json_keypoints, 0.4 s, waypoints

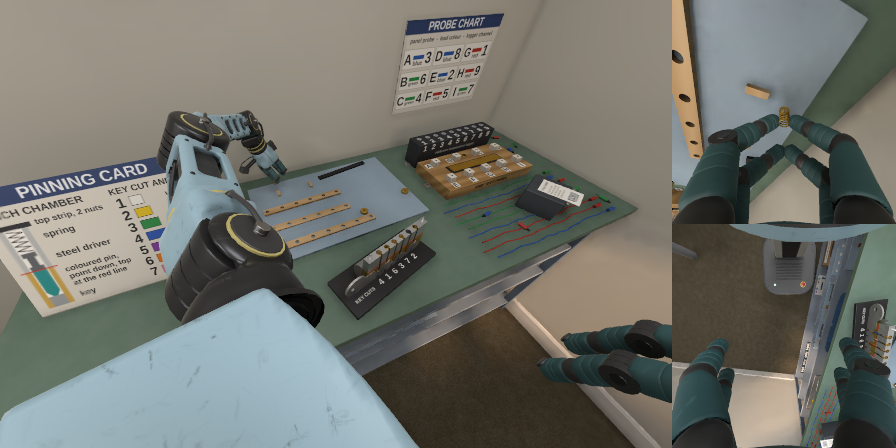R 282 -42 365, 0 0 -100, 0 100 0, 112, tips 19 -66 131, 19 66 131, -19 66 131, -19 -66 131. L 282 792 60, 33 9 -94, -26 96 0, 8, tips 18 12 130, 19 -12 130, -19 -6 129, -19 7 129. Base. Head 59 47. Camera 93 72 578, 35 58 -73, 86 -51 0
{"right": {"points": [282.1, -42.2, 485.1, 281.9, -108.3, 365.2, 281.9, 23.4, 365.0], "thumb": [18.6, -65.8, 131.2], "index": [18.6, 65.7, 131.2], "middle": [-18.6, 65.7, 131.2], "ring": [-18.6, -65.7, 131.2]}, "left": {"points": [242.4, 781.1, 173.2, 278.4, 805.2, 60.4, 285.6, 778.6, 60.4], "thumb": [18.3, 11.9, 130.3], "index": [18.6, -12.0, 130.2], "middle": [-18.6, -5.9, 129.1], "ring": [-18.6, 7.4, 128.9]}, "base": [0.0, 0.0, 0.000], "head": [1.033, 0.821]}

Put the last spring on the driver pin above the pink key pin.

{"right": {"points": [281.8, -42.6, 485.2, 281.6, -108.7, 365.3, 281.7, 23.0, 365.1]}, "left": {"points": [293.4, 657.0, 235.8, 332.9, 671.6, 123.0, 335.4, 651.7, 123.1], "thumb": [18.3, 7.6, 128.5], "index": [18.6, -5.5, 127.8], "middle": [-18.6, -4.0, 127.6], "ring": [-18.6, 4.4, 127.8]}, "base": [0.2, -0.1, 0.000]}
